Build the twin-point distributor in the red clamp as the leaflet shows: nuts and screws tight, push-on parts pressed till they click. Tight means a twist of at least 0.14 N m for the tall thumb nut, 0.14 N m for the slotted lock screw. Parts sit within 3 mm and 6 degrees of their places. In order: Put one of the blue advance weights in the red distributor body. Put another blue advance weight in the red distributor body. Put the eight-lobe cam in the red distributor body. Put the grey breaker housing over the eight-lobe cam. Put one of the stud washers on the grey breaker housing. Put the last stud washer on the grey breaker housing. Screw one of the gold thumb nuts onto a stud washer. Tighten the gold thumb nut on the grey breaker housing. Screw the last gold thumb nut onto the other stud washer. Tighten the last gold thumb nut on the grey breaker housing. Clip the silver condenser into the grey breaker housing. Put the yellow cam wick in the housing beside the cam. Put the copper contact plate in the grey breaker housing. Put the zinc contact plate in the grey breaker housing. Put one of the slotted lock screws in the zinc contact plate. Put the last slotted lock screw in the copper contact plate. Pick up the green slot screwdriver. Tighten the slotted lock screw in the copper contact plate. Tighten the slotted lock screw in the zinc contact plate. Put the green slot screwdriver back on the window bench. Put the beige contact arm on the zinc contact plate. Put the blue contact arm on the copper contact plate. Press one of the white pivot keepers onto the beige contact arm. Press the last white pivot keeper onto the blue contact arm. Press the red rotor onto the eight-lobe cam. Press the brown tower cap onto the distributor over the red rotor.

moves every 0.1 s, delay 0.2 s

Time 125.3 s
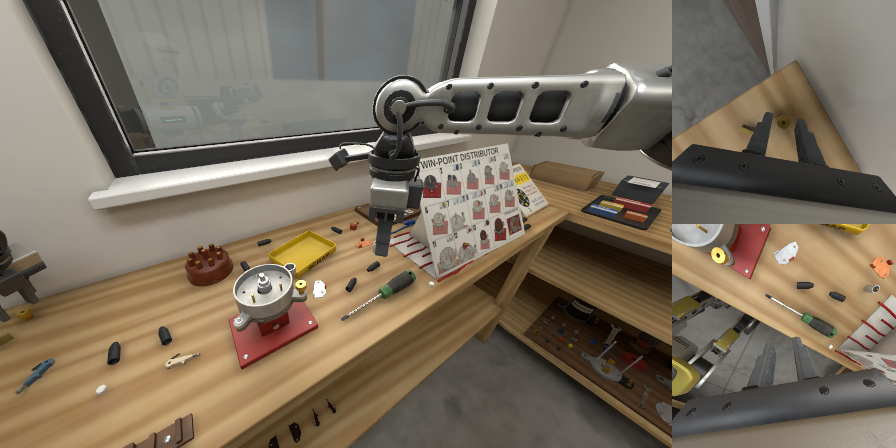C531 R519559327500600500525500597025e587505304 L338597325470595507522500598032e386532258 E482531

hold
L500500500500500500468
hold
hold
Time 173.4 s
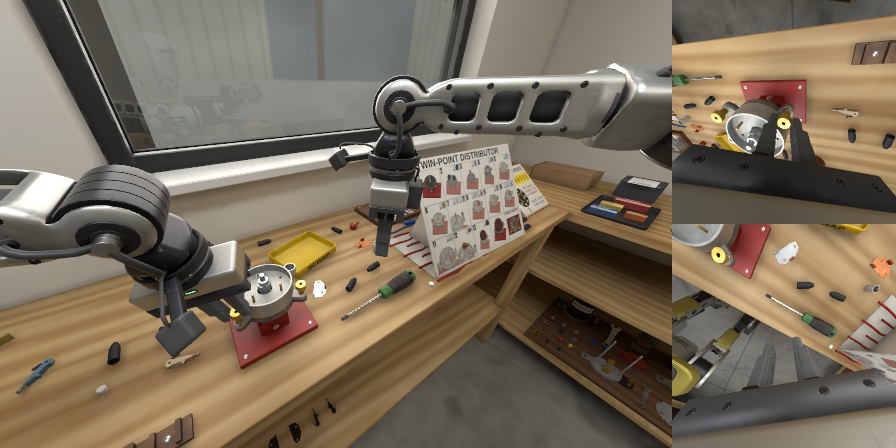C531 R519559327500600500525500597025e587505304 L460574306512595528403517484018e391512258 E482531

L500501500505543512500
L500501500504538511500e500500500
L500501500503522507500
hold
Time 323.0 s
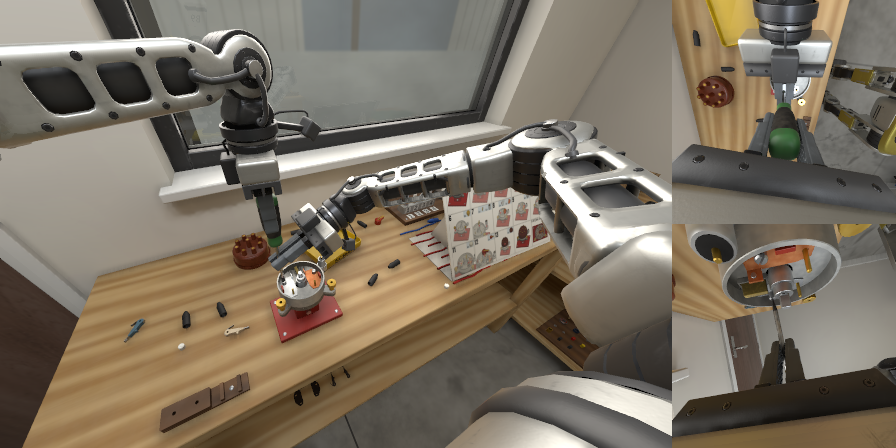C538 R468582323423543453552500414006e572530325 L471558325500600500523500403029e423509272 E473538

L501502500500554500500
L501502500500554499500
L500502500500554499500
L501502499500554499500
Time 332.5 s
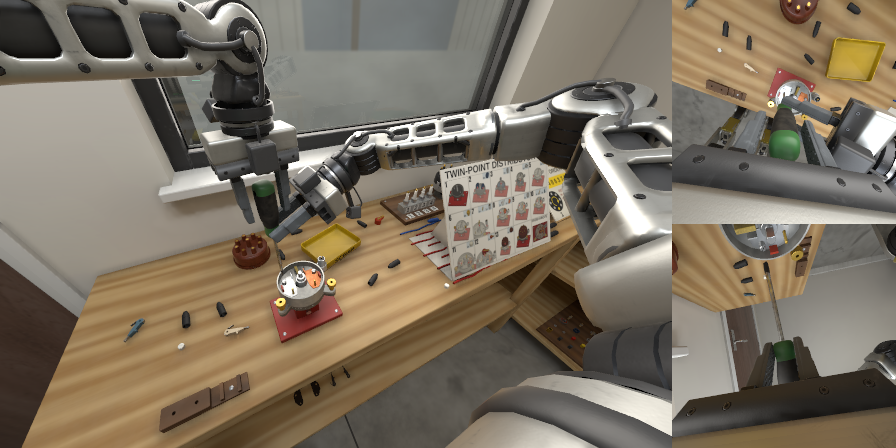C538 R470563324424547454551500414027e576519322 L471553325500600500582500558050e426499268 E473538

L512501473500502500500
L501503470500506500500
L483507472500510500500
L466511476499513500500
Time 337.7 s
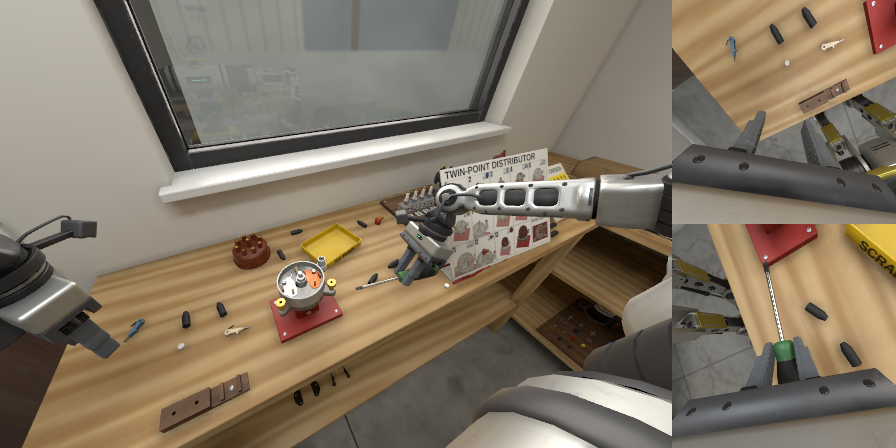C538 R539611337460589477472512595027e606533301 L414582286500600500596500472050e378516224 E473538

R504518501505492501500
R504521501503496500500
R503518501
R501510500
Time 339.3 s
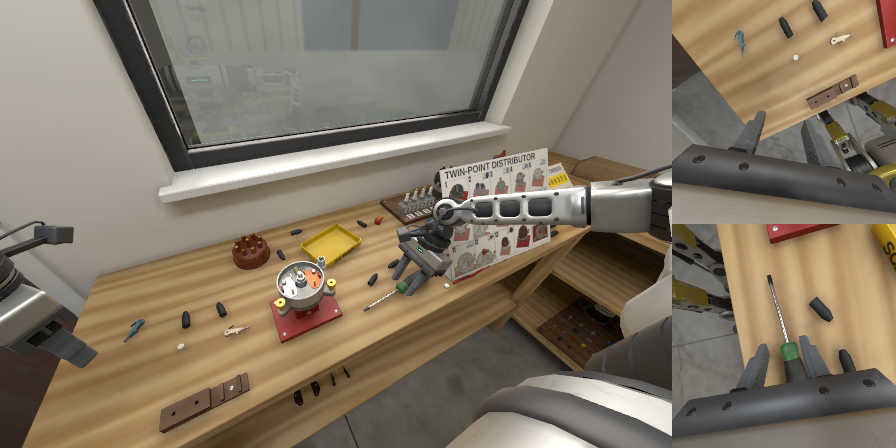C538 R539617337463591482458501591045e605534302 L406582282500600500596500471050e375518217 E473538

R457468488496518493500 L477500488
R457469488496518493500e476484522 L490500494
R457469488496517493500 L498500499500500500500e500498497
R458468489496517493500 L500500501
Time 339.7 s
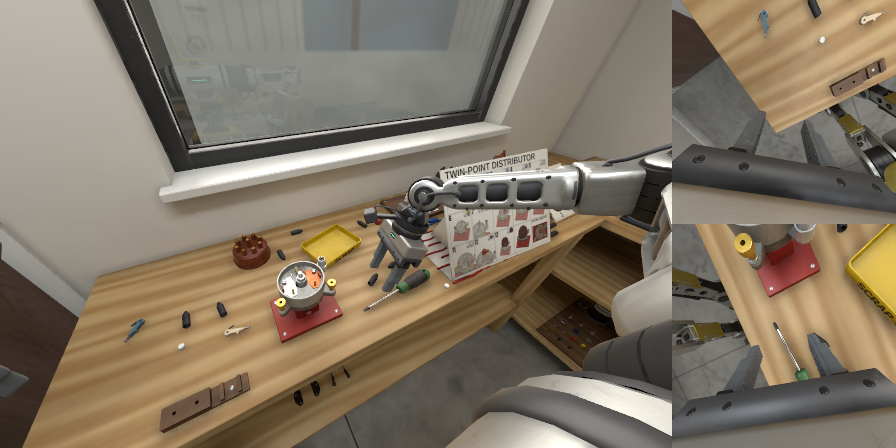C538 R522603332468594485480509598064e600531307 L392582275500600500595500470050e374522206 E473538

R458468488496518494500
R457469488497518494500
R457469488498518494500
R457468489498518494500
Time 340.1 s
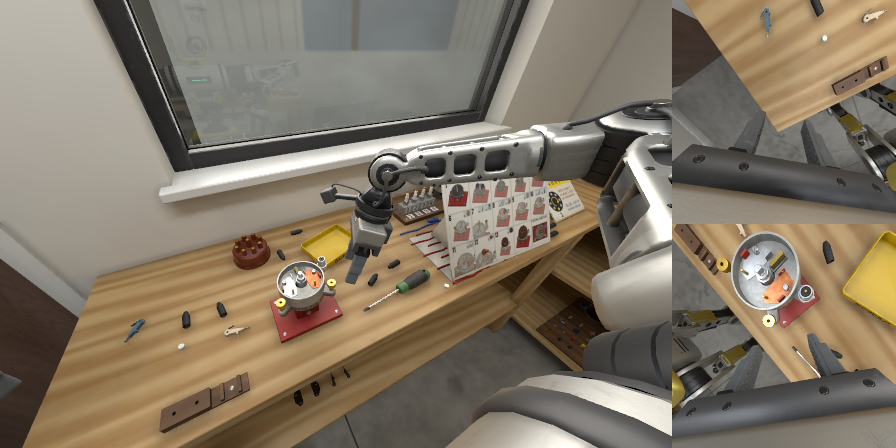C538 R504589327474596487506515599064e586522317 L391582275500600500595500470050e374521205 E473538

R458469488498518495500
R460470489498518495500e455473504
R463474490498518495500
R467478491498518494500
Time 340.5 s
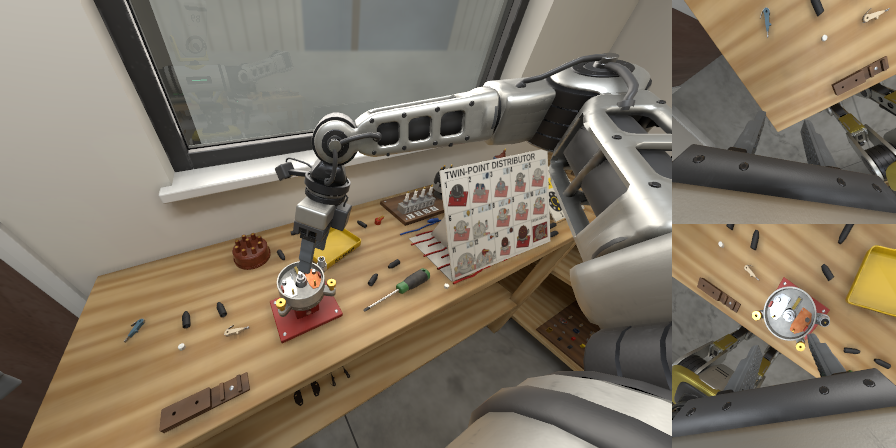C538 R485576322480598490533516593064e568512323 L391582275500600500595500470050e374521205 E473538

R468490491499517495500
R467507491500513496500
R469522492500512497500
R476532494500513497500
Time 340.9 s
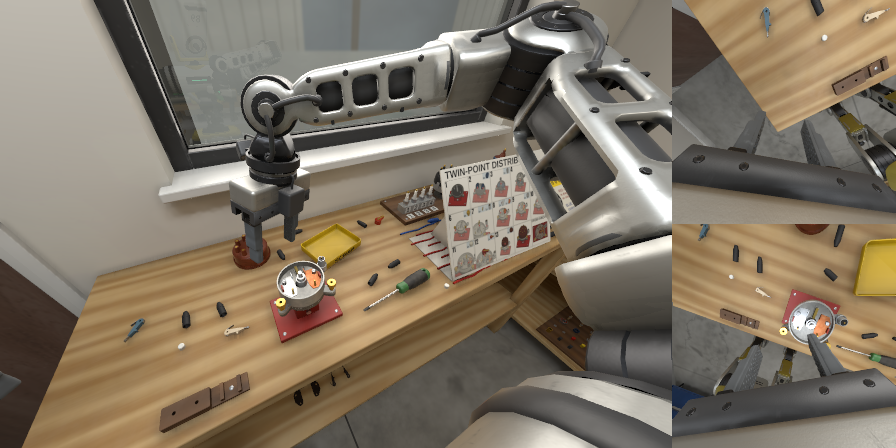C538 R471567318486599492557514581064e550503323 L391582275500600500595500470050e374521205 E473538

R481538495501516497500
R482542495501517496500e467510497
R480545495501518496500
R479548495501518496500
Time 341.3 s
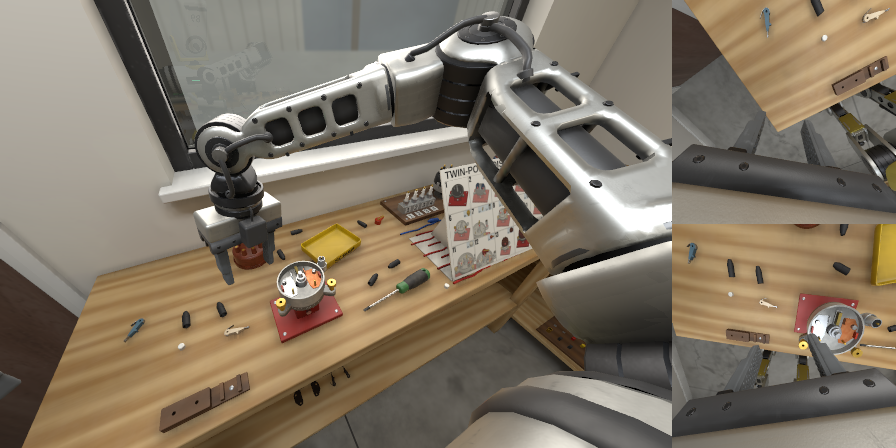C538 R460579315490599495573511568064e535506323 L391582275500600500595500470050e374521205 E473538

R478549494501518496500
R478549494501518496500
R480544494501516496500
R484537495501513497500
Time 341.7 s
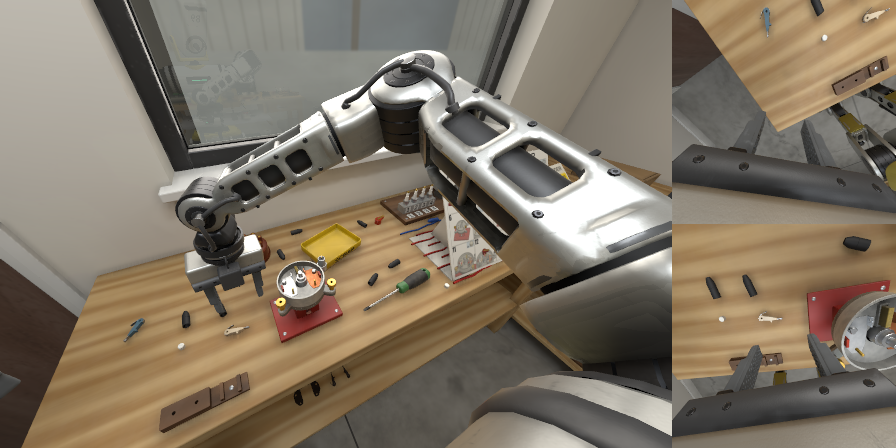C538 R451599313496600498588505546064e518514321 L391582275500600500595500470050e374521205 E473538

R489524497501509499500
R495511499501504500500
hold
hold
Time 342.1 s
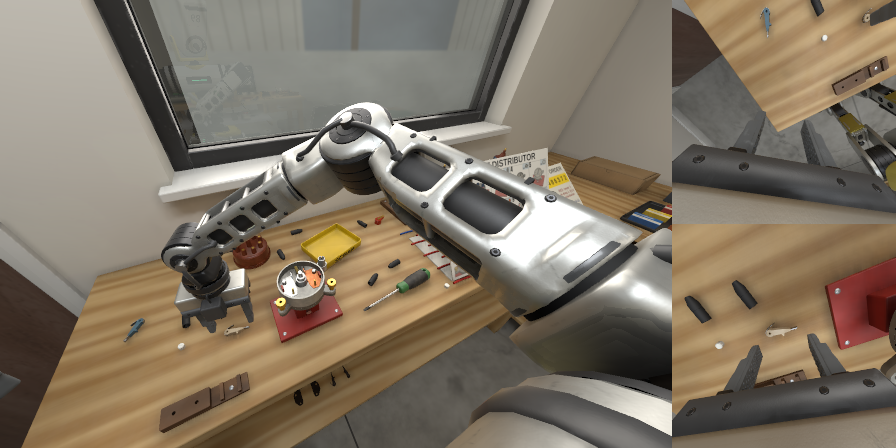C538 R444615311500600499596500528064e506525316 L391582275500600500595500470050e374521205 E473538

R501509501
R501519502500499500500
R501523501
R500520501500499500500
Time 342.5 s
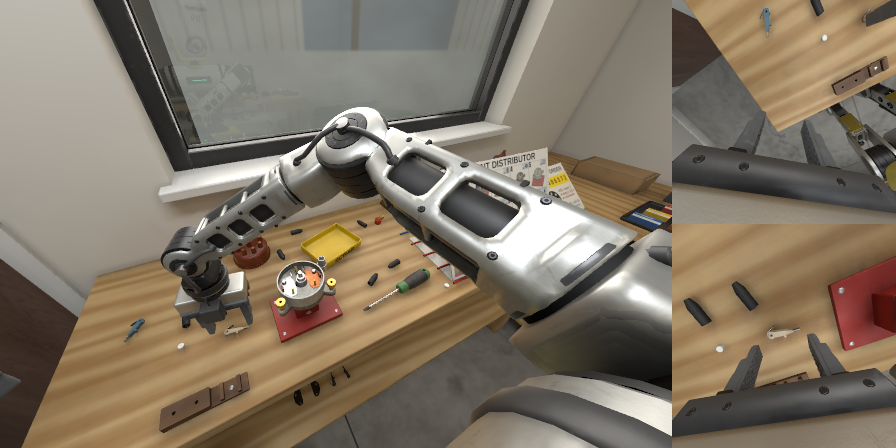C538 R443617311500600500596500527064e506526316 L391582275500600500595500470050e374521205 E473538

R500512500
hold
hold
R500500500500500500460
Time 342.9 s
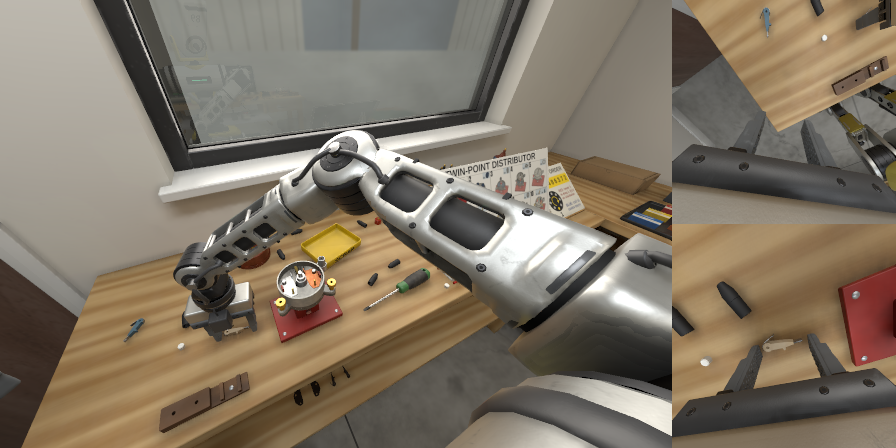C538 R444625311500600500596500529064e504531316 L391582275500600500595500470050e374521205 E473538

R500500500500500500460
R500500500500500500460
R500500499500500500490
R500500500500500500490
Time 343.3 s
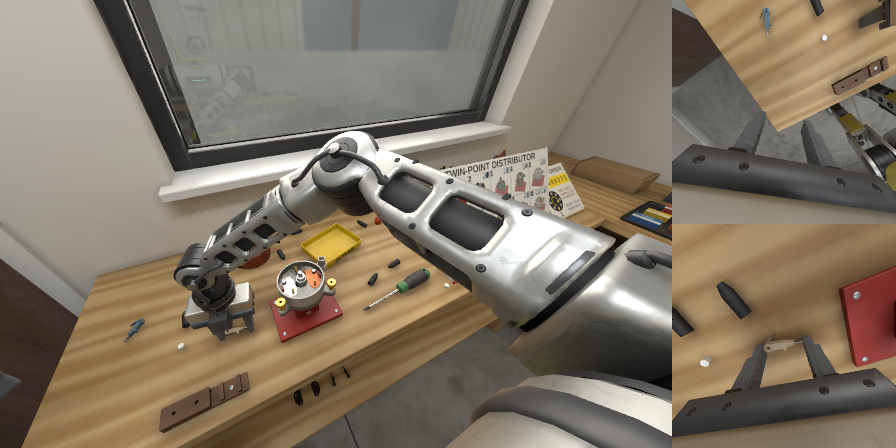C538 R444625311500600500596500529051e504531316 L391582275500600500595500470050e374521205 E473538

R500500500500500500490
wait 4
R501488500500497500500
R502477501500494500500
R503473502500489500500
R505476502500485500500
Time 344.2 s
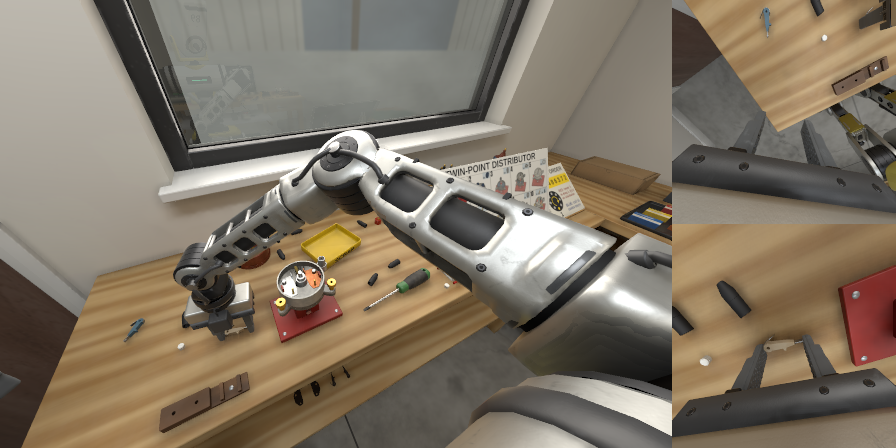C538 R444623311500600500595500530051e505530316 L391582275500600500595499470050e374521205 E473538

R506477502500482500500
R506478502500481500500
R505478502500481500500
R505478502500482500500
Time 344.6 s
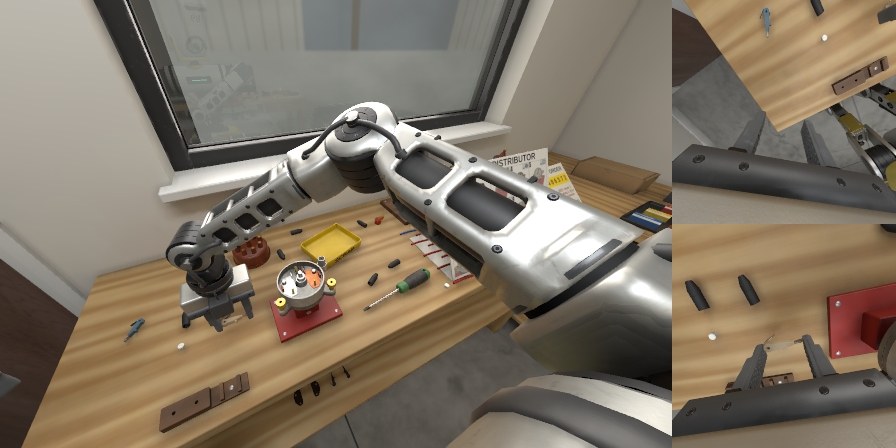C538 R446612312500600500587500549051e509523318 L391582275500600500595499470050e374521205 E473538

R506479502499482499500
R505481502499482500500
R505483502500482500500
R504483502500482500500
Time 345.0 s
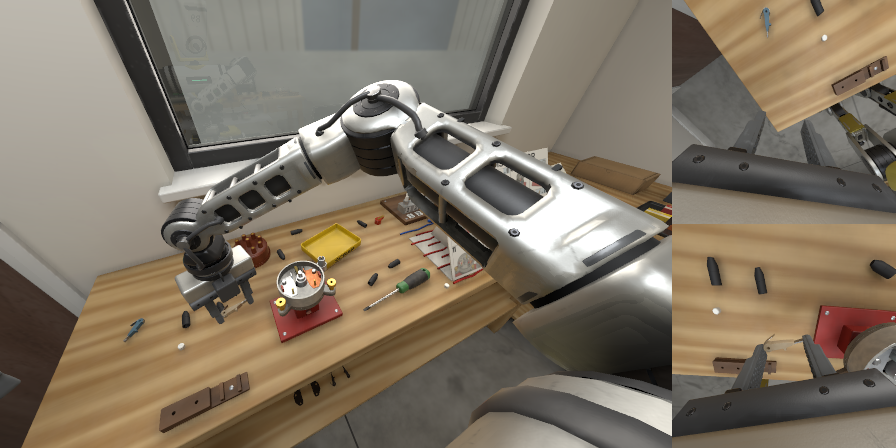C538 R448603313500600500571500571051e513518320 L391582275500600500595500470050e374521205 E473538

R505479502500482500500
R508477503500483500500e511485501
R514480505500484500500
R519487507500484499500
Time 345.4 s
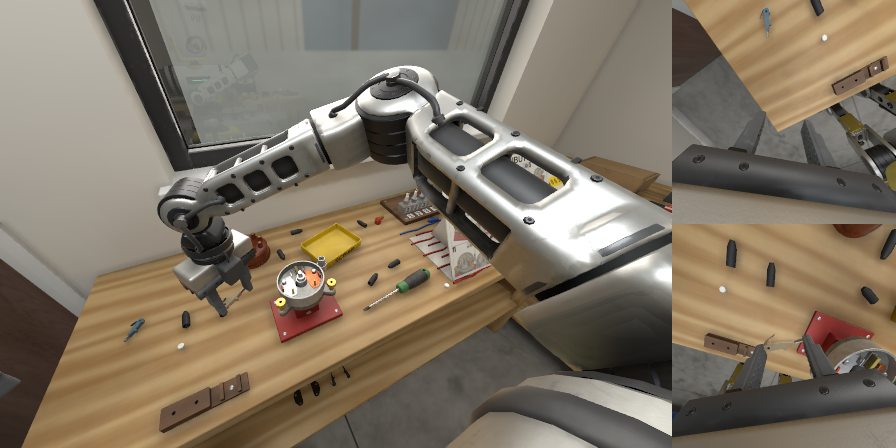C538 R450595314500600500549500587051e517515321 L391582275500600500595499470050e374521205 E473538

R519494508500483500500
R517498507500482500500
R517499506500482500500
R518499506500482499500
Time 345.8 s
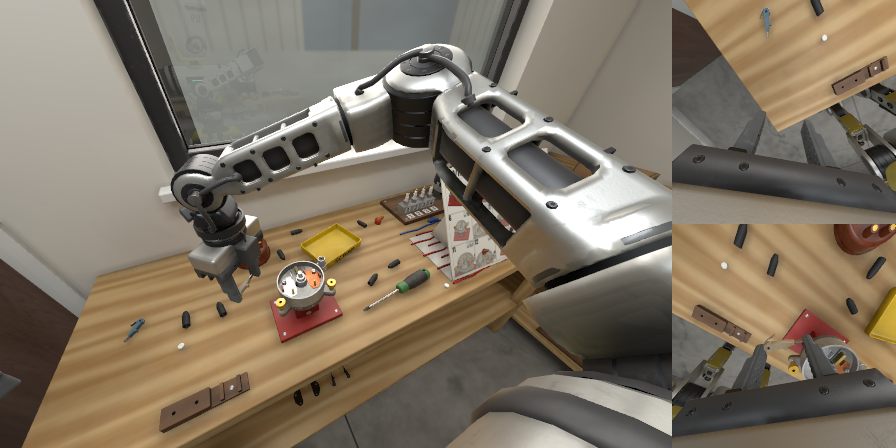C538 R457589316500600500526500596051e525511322 L391582275500600500595500470050e374521205 E473538

R519499508500481499500
R519500508500481500500
R519501507499482500500
R517501506499482500500
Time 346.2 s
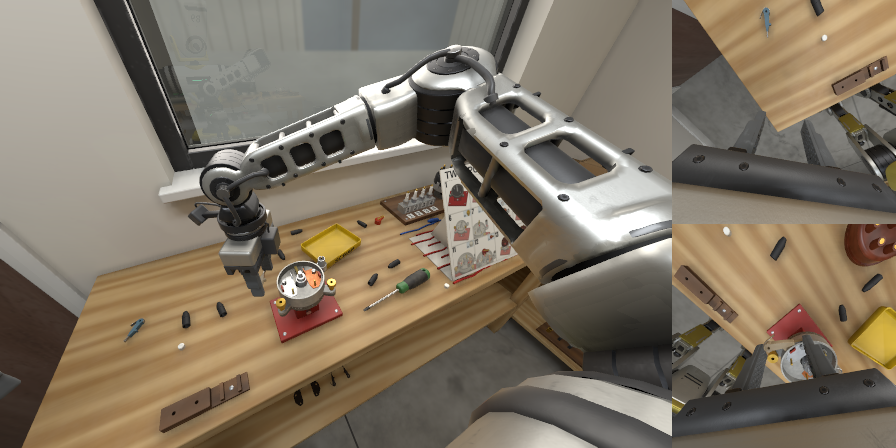C538 R465589319501600500499500600051e533511325 L391582275500600500595499470050e374521205 E473538

R514501505500483500500
R512502504500485500500
R512507505500491500500
R513511505
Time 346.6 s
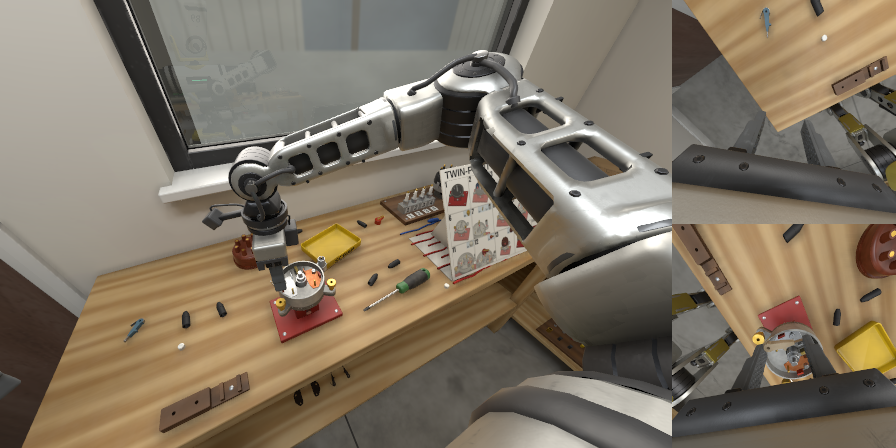C538 R472589322500600500473500596051e541512326 L391582275500600500595499470050e374521205 E473538

R509509503
R503503501500500500500
hold
hold
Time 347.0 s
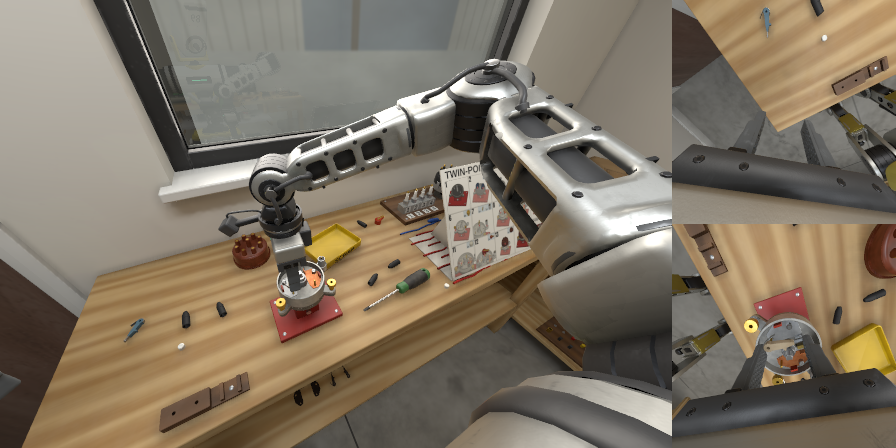C538 R476592324500600500465500594051e545514327 L391582275500600500595500470050e374521205 E473538

R499502500500499500500
R499504501
R499506501
R499507500
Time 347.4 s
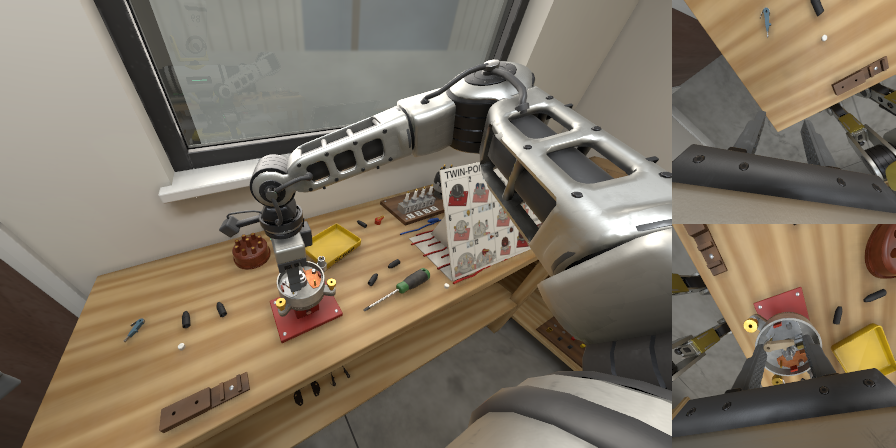C538 R476593324500600500464500593051e545515327 L391582275500600500595500470050e374521205 E473538

R500505500
R500502500
hold
hold
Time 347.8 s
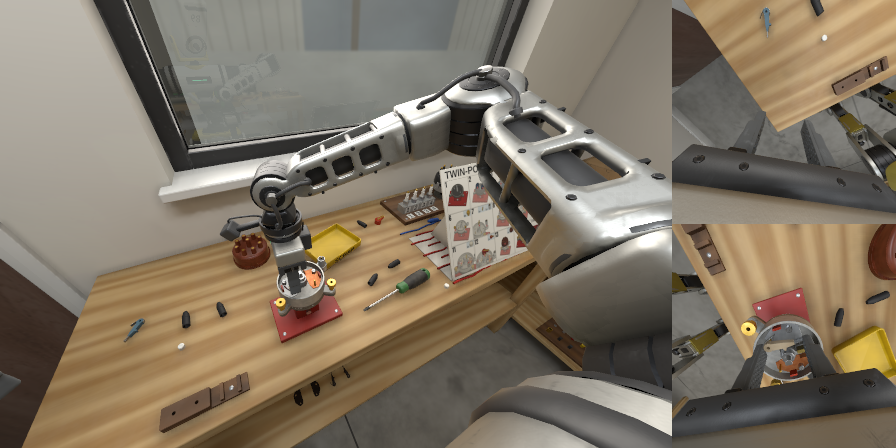C538 R476595324500600500464500593051e544516327 L391582275500600500595500470050e374521205 E473538

R500502500 L499503504500495500514
R500503500 L499506508500490500500
L499510511500485500500
L498511512500483500500
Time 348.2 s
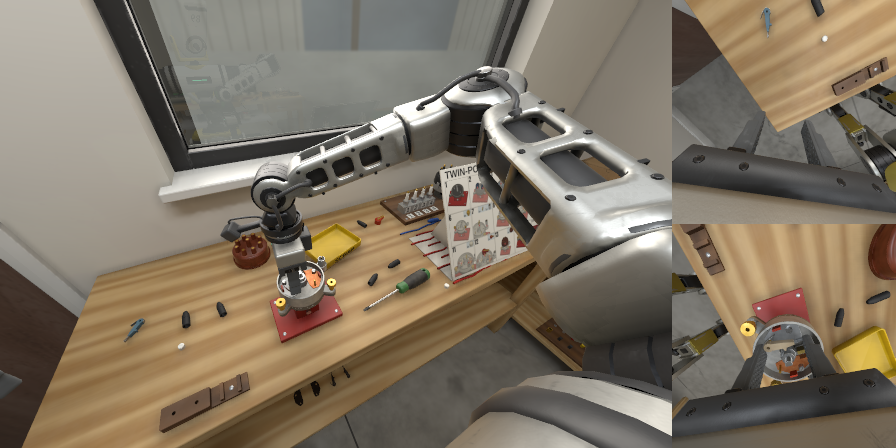C538 R476595324500600500464500593051e544516327 L391582276500600500596500472063e374521206 E473538

R500500500 L498512513500482500500
R500498500500500500510 L498512514500481500500
R501486500500501500504 L498512514500481500500
R505471501500503500500e508482496 L498511513500482500500e503499515
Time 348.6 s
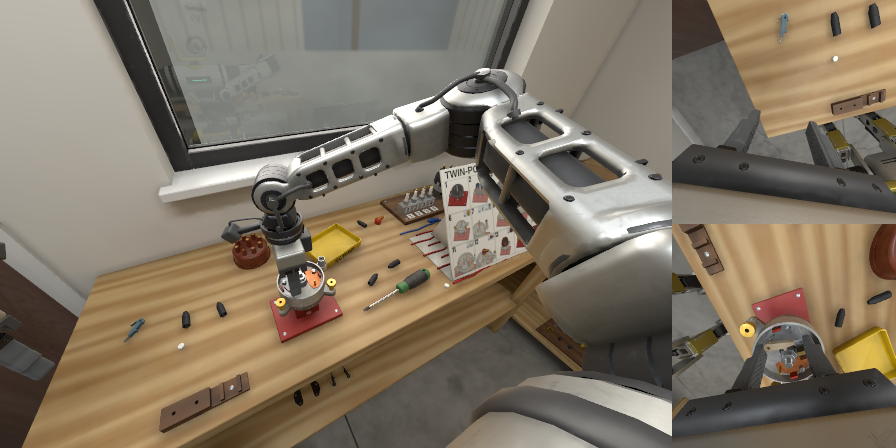C538 R476596324500600500464500593051e544516327 L391587280501600499600499496064e374522211 E473538

R515463502500508500500 L498511513501482500500
R526464504500512500500 L498511513501482501500
R534476505500515500500 L499512513500482501500
R538488506500516500500 L499512514500482500500
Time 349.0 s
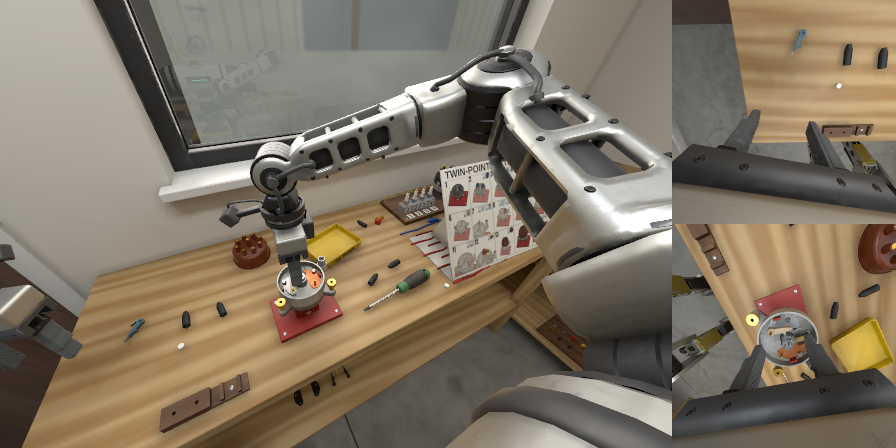C538 R479586324500600500469500595055e548510326 L390592286501600500597499523064e375522217 E473538

R543496506500517499500 L498512514500481500500
R547499507500517499500 L498512514500481500500
R549501507500517500500e547506485 L498512513500482500500
R550503508500516500500e547509482 L498511513500482500500
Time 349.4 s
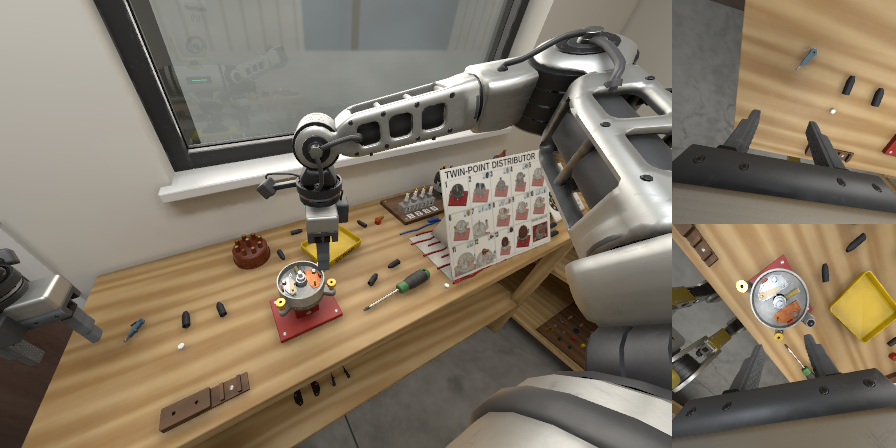C538 R495579327500600500492500600055e565508323 L389597292500600500587500549064e376523224 E473538

R551503507500516499500e547513479 L498511513500482500500
R552503508500516499500e546517476 L498512514500482500500
R551502508500516500500e544522473 L498512514500481500500
R550503507500516500500e540530472 L498512513500481501500
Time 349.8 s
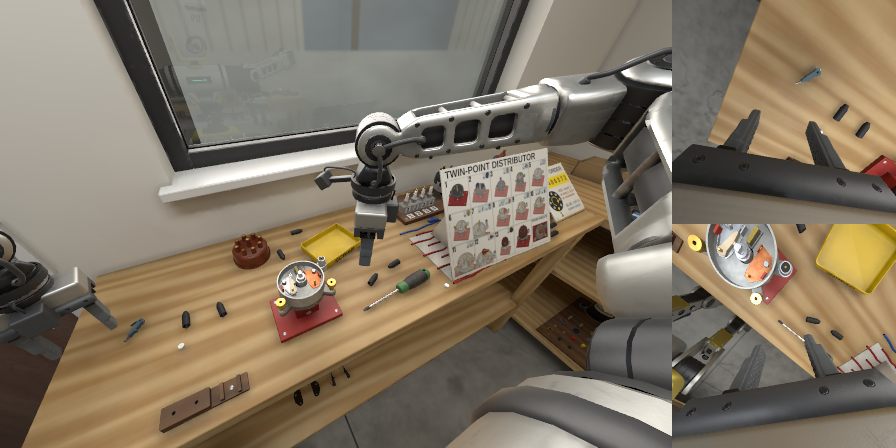C538 R516580330500600500516500599055e586512315 L388602298501600500571500570064e378526230 E473538

R550503507500516499500 L498512513501482501500
R549503507499515499500 L498512513501482500500
R541502506500513499500 L498511514500482500500
R531501505500510499500 L498511514500482500500
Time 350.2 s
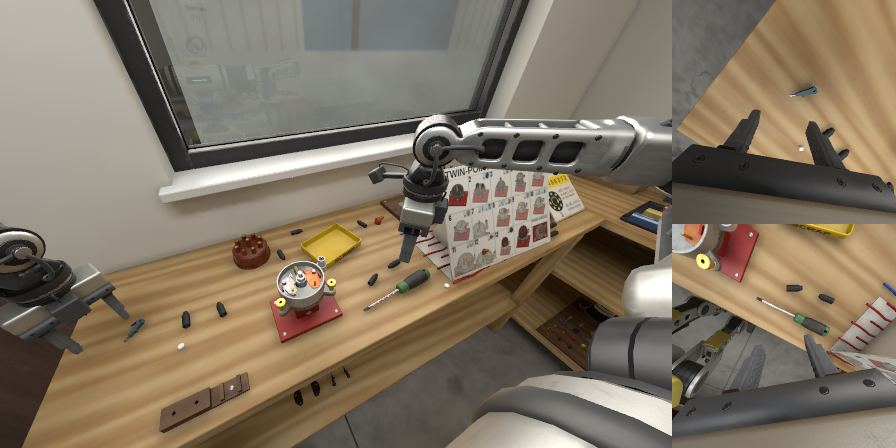C538 R538581333500600500539500592055e603524303 L387607303500600500549500587064e380528236 E473538

R517500503 L498511514500482500500
R505500501500502500500 L498512512500483500500
L498510511500485500500
L499507508500489500500
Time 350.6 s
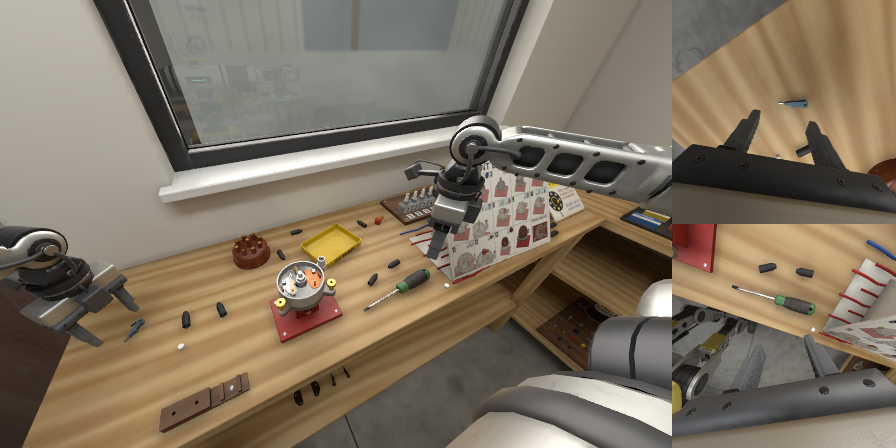C538 R551582335500600500552500585055e610531294 L387612309500600500524500597064e383531242 E473538

L500503505500494500500
R500500500
hold
hold
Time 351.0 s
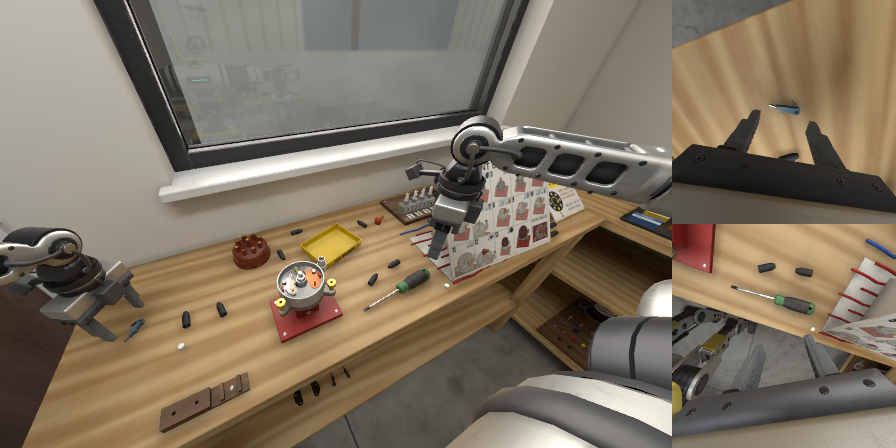C538 R551582335500600500553500585055e611531294 L386615313501600500507500600064e385534246 E473538

L500511499501502501500
L500521499501503501500
L500525499
L500521500
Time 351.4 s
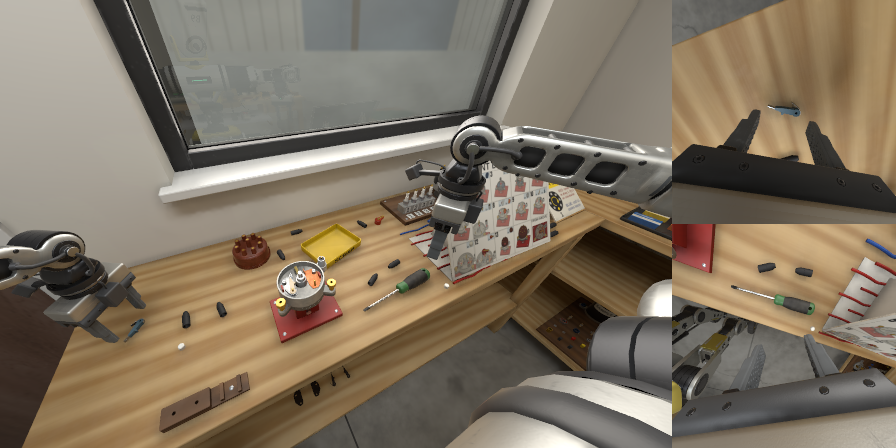C538 R551582335500600500553500585055e611531294 L386618313500600500509500600064e385535246 E473538

L500513500
hold
hold
L500499500500500500460
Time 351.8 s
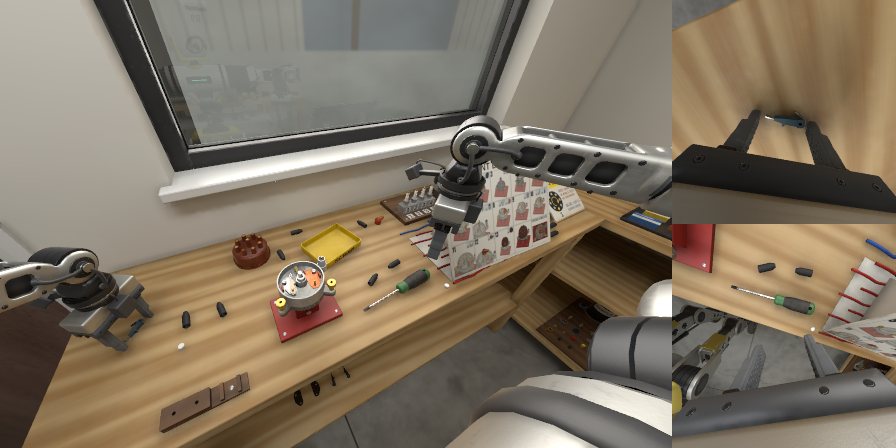C538 R551582335500600500553500585055e611531294 L386626313500600500510500600064e387539247 E473538

L500499500500500500460
L500500500500500500460
L500500500500500500490
L500500500500500500490
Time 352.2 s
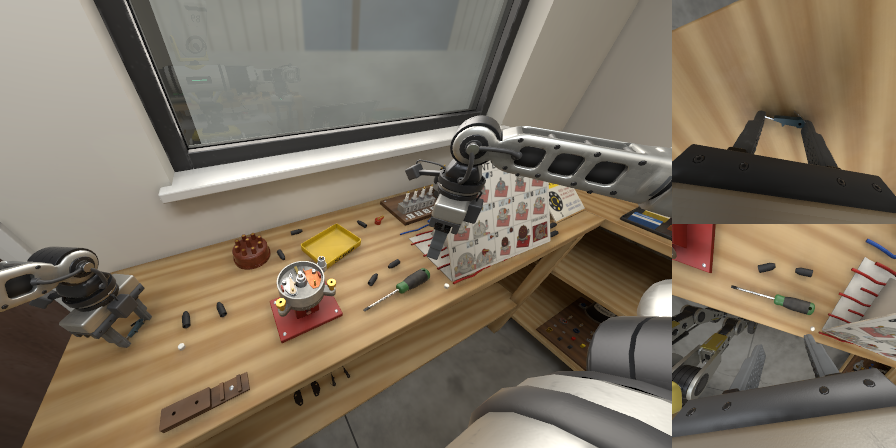C538 R551582335500600500553500585055e611531294 L386625313500600500510500600051e387539247 E473538

L500500500500500500490
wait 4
L504489501500503500500e500489502
L510479502500507500500e499483501
L519478503500513500500e499486499
L525484502499517500500
L527486504500519500500
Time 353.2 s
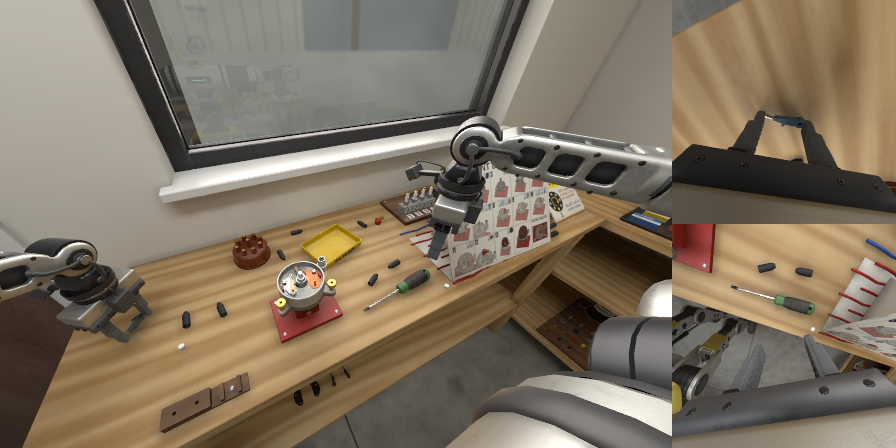C538 R551582335500600500553500585055e611531294 L389620313500600501517500599051e386535247 E473538

L529487505500520500500
L529487505500520499500
L528487504500520499500
L528486504500519500500
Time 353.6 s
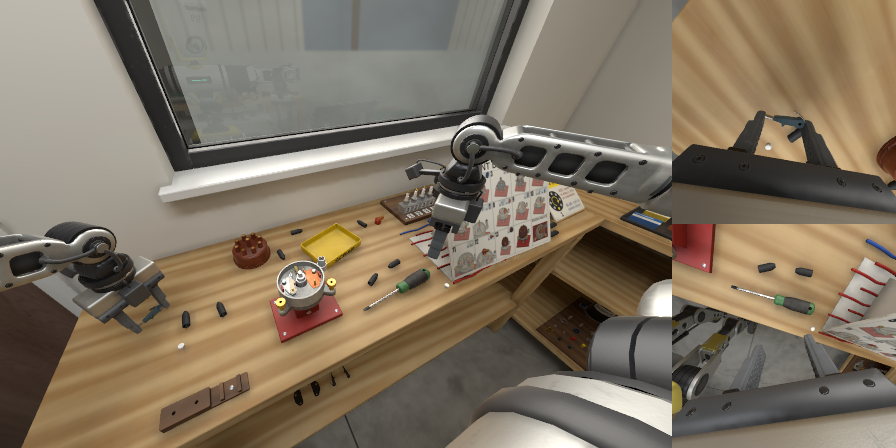C538 R551581335500600500553500585055e611531294 L401614315500600500544500590051e387532249 E473538

L528486504500519500500
L528487504500519500500
L528487505500519500500
L528487505500519500500
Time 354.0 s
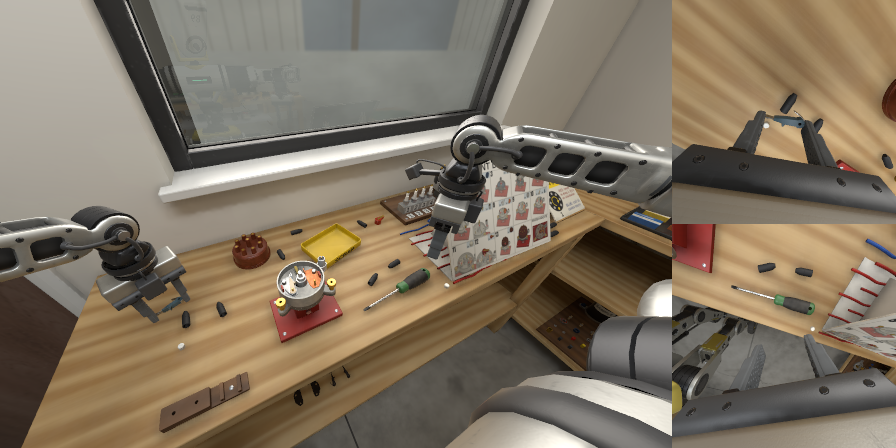C538 R551581335500600500553500585055e611531294 L413608316500600500568500574051e390529252 E473538

L529487504500520500500
L528487504500520500500
L527486504500519500500
L528486504500519500500
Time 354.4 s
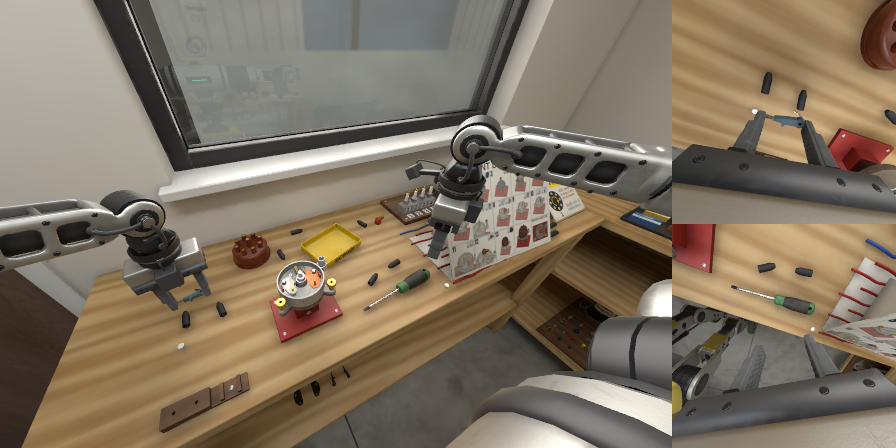C538 R551581335500600500553500585055e611531294 L425602318500600501586500551051e393526256 E473538

L529487504500519500500
L528487504499519500500e515492512
L528487505500519500500
L527487505500519500500
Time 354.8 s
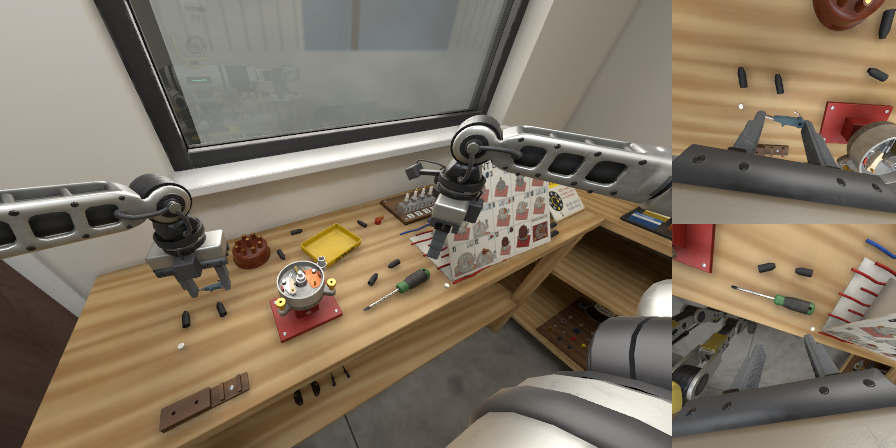C538 R551581335500600500553500585055e611531294 L437597320500600500597500525051e398524260 E473538

L526488504500520500500
L525488504500520500500
L525488504500519499500
L527487504500519500500
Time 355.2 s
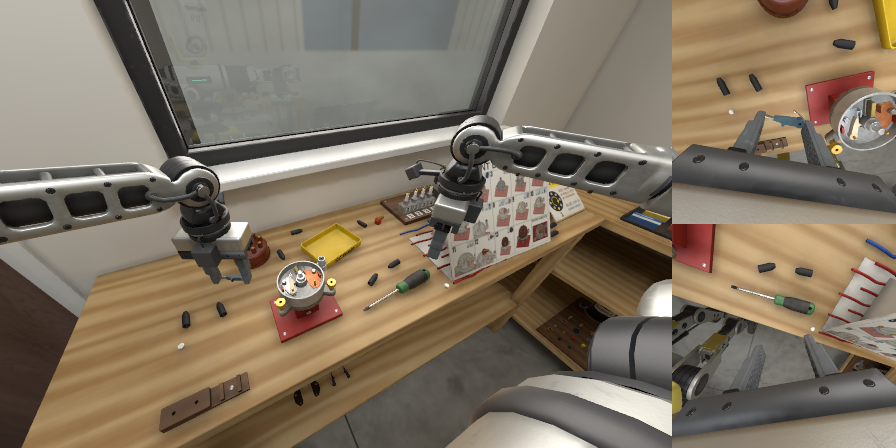C538 R551581335500600500553500585055e611531294 L448591322500600500600500496051e405521265 E473538

L530485505500519500500
L532485505500519500500
L531486504500519500500
L528488504500519500500
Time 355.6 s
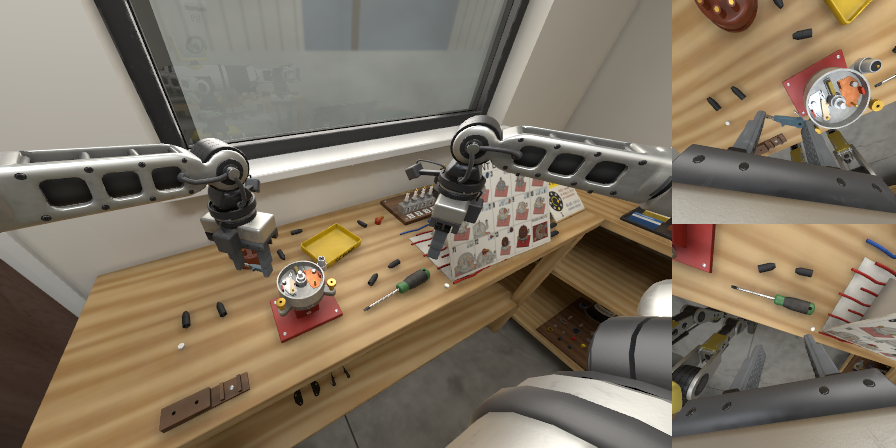C538 R551581335500600500553500585055e611531294 L460585324500600500595500468051e412520269 E473538

L526489504500519500500
L523493504500520500500
L522497504501520500500
L522506503501519499500
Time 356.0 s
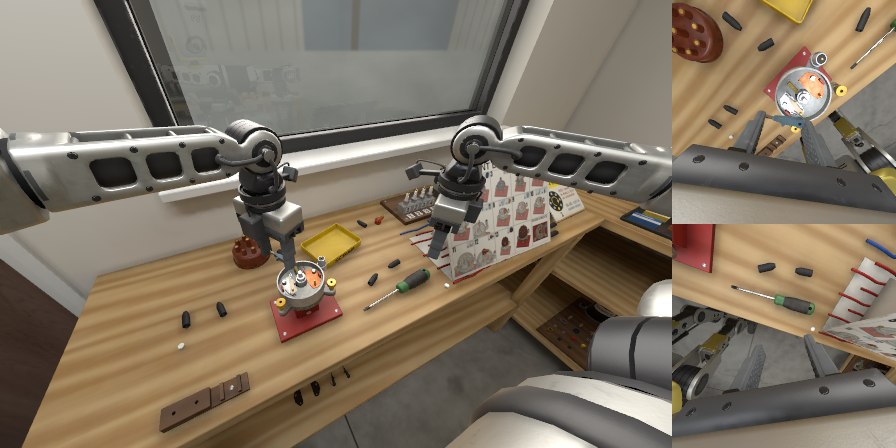C538 R551581335500600500553500585055e611531294 L472580325500600500582500443051e421518273 E473538

L521513503500519500500
L517518503500518500500
L512521502500516500500
L507523501500510500500
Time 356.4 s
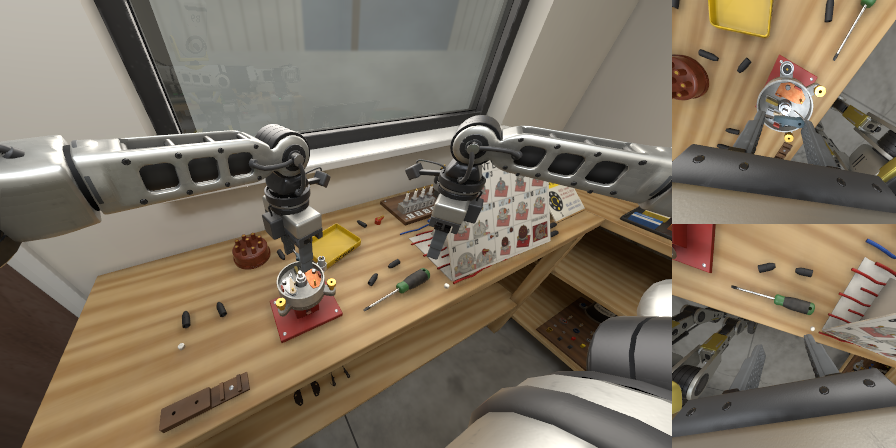C538 R551581335500600500553500585055e611531294 L481583327500600500562500422051e429521276 E473538

L504522501500505500500
L502514501
L501505500
hold
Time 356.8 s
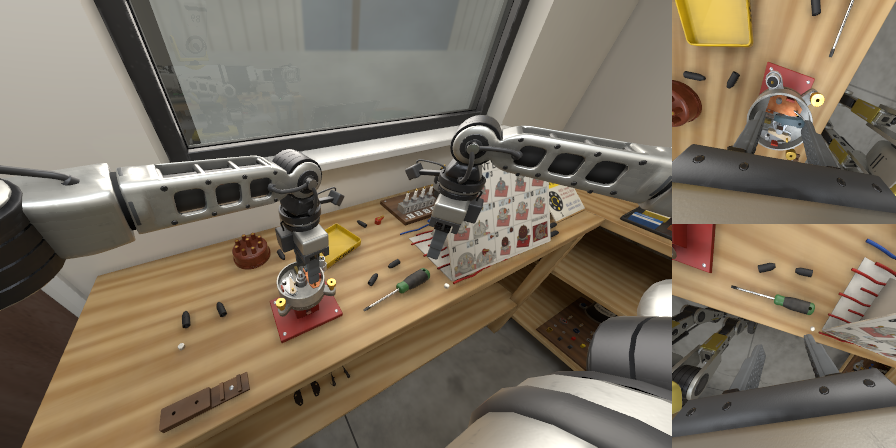C538 R551581335500600500553500585055e611531294 L484593327500600500551500414051e432526278 E473538

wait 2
L500501500
L499503500500499500500
L499506500
L500507501
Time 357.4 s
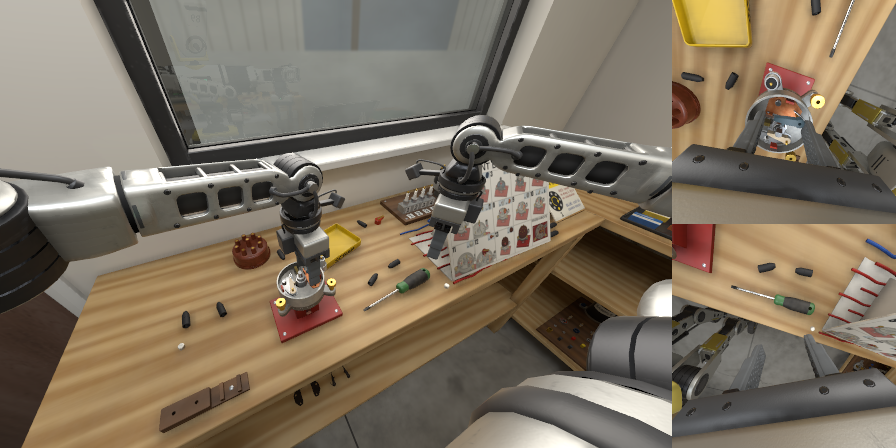C538 R551581335500600500553500585055e611531294 L484593327500600500551500414051e433527278 E473538

hold
L500502500
hold
hold
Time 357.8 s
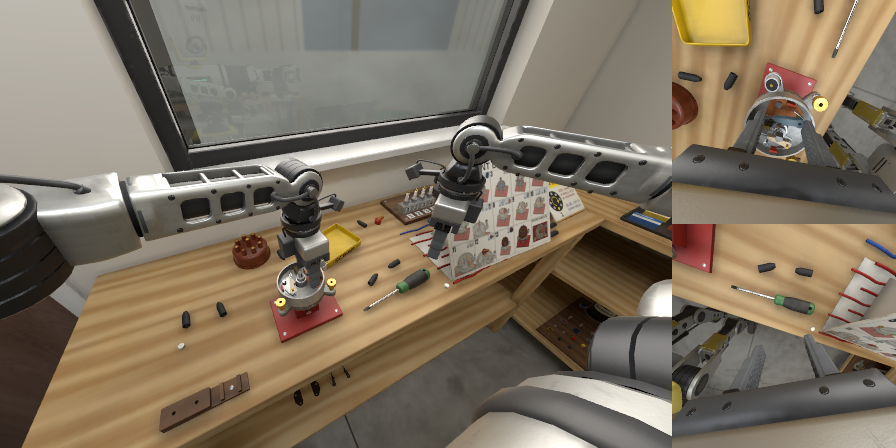C538 R551581335500600500553500585055e611531294 L484595327500600500552500415051e433528278 E473538

L500502500
L500503500
hold
L500501500500500500510
L500501500500500500504
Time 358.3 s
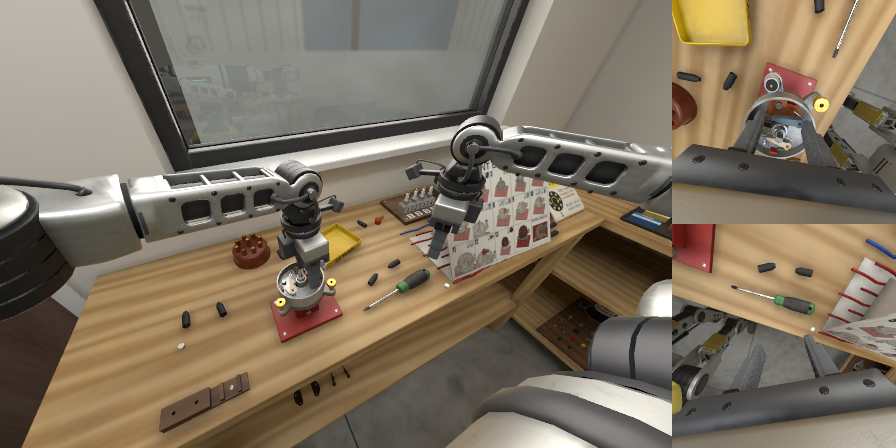C538 R551581335500600500553500585055e611531294 L484596327500600500552500415051e433529278 E473538

hold
hold
L500497499
L499485499
